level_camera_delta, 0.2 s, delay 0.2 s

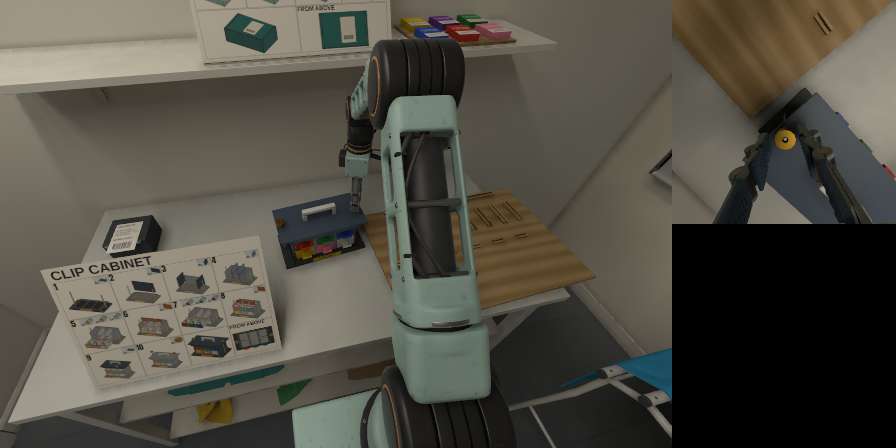R 60 589 642, 1 100 0, -16 0 -99, 36. Base. Head -12 47. Camera 740, 0 73 68, 100 0 0

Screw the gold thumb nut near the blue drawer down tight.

R500501499499389500500 B500500500
